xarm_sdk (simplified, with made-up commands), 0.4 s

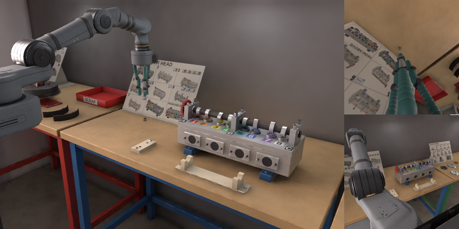R 716 13 964, 0 -1 -100, -100 6 0, 24. Base. Camera -324 -922 1359, 76 56 -34, 59 -80 0
arm.set_servo_cartesian([715.9, 13.1, 963.9, 179.8, -0.5, -93.7])
arm.set_gripper_position(159)
base.move(0.0, 0.0, 0.0)

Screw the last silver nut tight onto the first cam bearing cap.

arm.set_servo_cartesian([718.4, 12.7, 905.5, 180.3, -0.4, -59.8])
